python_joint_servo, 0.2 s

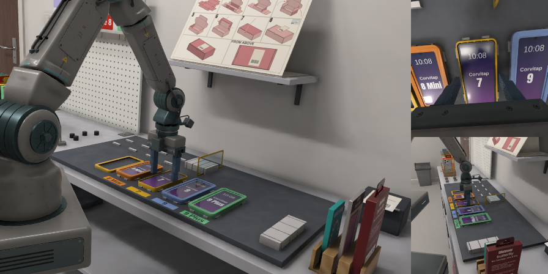R joints -37 30 -14 120 14 31 -11, 449 187 810, 0 0 -100, 41 -91 0, 73. Torso joints 454. Base. Camera 16 -801 1223, 48 84 -26, 88 -47 9
arm.servo_j([-0.654, 0.529, -0.249, 2.094, 0.245, 0.543, -0.196])
arm.gripper.move(0.073)
torso.move(0.454)
base.move(0.000, 0.000, 0.000)

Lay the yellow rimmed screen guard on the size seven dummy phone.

arm.servo_j([-0.655, 0.499, -0.260, 2.063, 0.232, 0.563, -0.189])
